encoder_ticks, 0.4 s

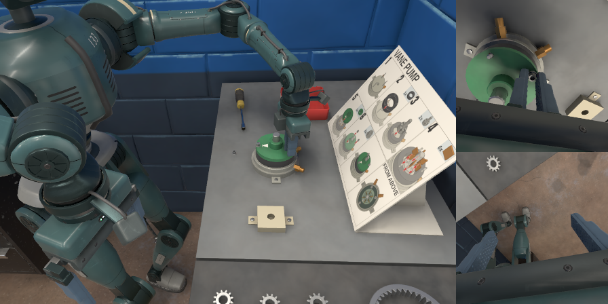R joints -25 129 31 116 -59 76 -139, 385 -288 245, 0 0 -100, 0 -100 0, 110. L joints 89 38 -98 83 91 -80 -103, 528 207 77, 0 -2 -100, 54 -84 1, 13. Torso joints 428. Base. Camera 639 -440 636, -31 69 -66, 93 37 -6
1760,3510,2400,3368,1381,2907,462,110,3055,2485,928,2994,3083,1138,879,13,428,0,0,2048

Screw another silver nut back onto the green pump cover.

1761,3511,2402,3365,1384,2911,461,110,3067,2484,915,2994,3085,1141,285,0,426,0,0,2048
